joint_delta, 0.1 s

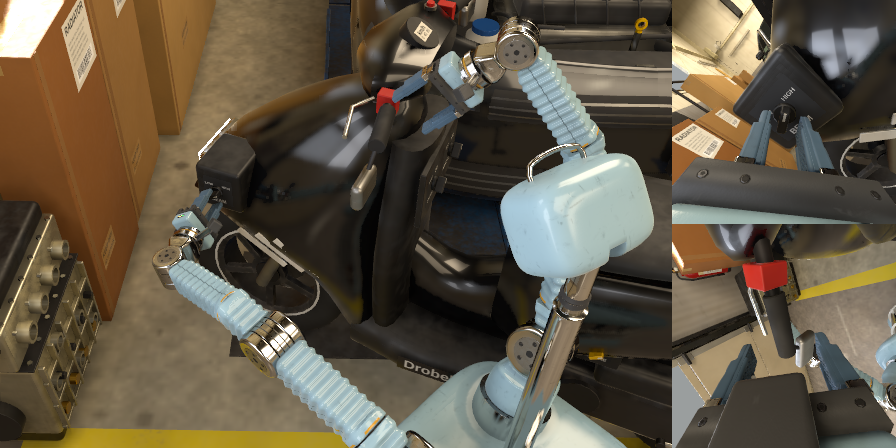R joints 0 3 44 50 -20 94 85, 410 -140 1117, 58 40 -71, -59 -39 -71, 75. L joints -2 69 -11 33 87 60 16, 829 52 739, 52 -85 -1, -43 -26 -86, 33. Torso joints 247. Camera -261 743 1871, 51 -52 -69, -70 -71 2

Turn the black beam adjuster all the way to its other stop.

R500500500500501500500500 L496538495429491492539500
